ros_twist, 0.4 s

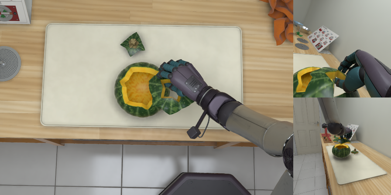R 515 235 202, 28 50 -82, 62 56 55, 21, tips 15 24 124, 21 60 125, 5 60 125, -12 57 121, -28 57 109. Base. Camera 246 274 1425, 17 1 -99, 3 -100 0

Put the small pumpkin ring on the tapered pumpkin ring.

twist: {linear: {x: -0.008, y: 0.082, z: 0.002}, angular: {x: 0.02, y: -0.02, z: 0.72}}
gripper: {position: 0.006}
thumb: {thumb_x: 0.000, thumb_y: 0.000, thumb_z: 0.000}
index: {index_x: 0.000, index_y: 0.000, index_z: 0.000}
middle: {middle_x: 0.000, middle_y: 0.000, middle_z: 0.000}
ring: {ring_x: 0.000, ring_y: 0.000, ring_z: 0.000}
little: {little_x: 0.000, little_y: 0.000, little_z: 0.000}
cmd_vel: {linear: {x: 0.000, y: 0.000}, angular: {z: 0.000}}
